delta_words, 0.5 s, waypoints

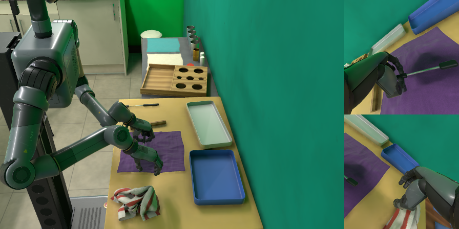R -89 969 928, 1 100 -1, 100 -1 7, 44, tips 17 16 123, 26 77 125, 6 77 125, -15 77 121. L -124 1038 1169, -1 100 0, -94 -1 -35, 1, tips 17 -33 107, 25 -56 109, 6 -45 63, -14 -43 56. Base. Camera 1077, 0 60 80, 100 -1 0

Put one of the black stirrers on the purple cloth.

R right 1 down 1 open 1t500500500i500499500m500500500r500500500 L right 6 down 40 near 4 tipaway 0 close 1t501495498i499506497m500500500r500500500 B500500499
